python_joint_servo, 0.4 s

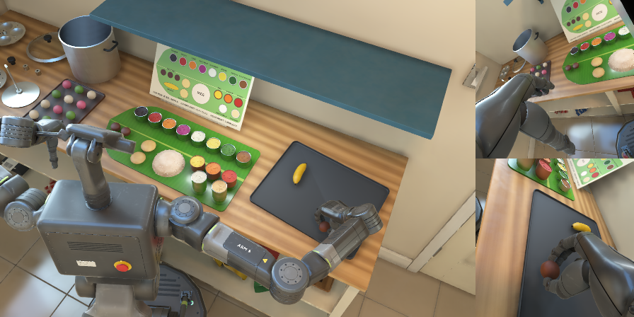R joints 97 124 -90 78 130 -83 -85, 163 -662 59, 2 1 -100, 81 59 2, 28, tips 15 25 125, 24 68 125, 6 68 125, -10 41 59, -22 41 54. L joints 153 49 -65 135 126 -107 94, 222 156 325, 0 0 -100, -100 0 0, 96, tips 15 12 123, 21 -106 124, 4 -106 125, -13 -107 122, -28 -104 102. Torso joints 184. Base. Camera -517 -369 1307, 60 1 -80, 5 -100 3
right.servo_j([1.690, 2.166, -1.573, 1.370, 2.261, -1.457, -1.479])
right.gripper.move(0.028)
right.move_thumb(0.015, 0.025, 0.125)
right.move_index(0.024, 0.068, 0.125)
right.move_middle(0.006, 0.068, 0.125)
right.move_ring(-0.010, 0.041, 0.059)
right.move_little(-0.022, 0.041, 0.054)
left.servo_j([2.677, 0.861, -1.136, 2.365, 2.204, -1.863, 1.645])
left.gripper.move(0.096)
left.move_thumb(0.015, 0.012, 0.123)
left.move_index(0.021, -0.106, 0.124)
left.move_middle(0.004, -0.106, 0.125)
left.move_ring(-0.013, -0.107, 0.122)
left.move_little(-0.028, -0.104, 0.102)
torso.move(0.184)
base.move(0.000, 0.000, 0.000)

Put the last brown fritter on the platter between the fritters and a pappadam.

right.servo_j([1.667, 2.191, -1.543, 1.567, 2.240, -1.334, -1.304])
right.gripper.move(0.013)
right.move_thumb(0.016, 0.031, 0.124)
right.move_index(0.023, 0.066, 0.125)
right.move_middle(0.006, 0.067, 0.124)
right.move_ring(-0.010, 0.042, 0.059)
right.move_little(-0.021, 0.040, 0.054)
left.servo_j([2.676, 0.862, -1.136, 2.365, 2.204, -1.863, 1.644])
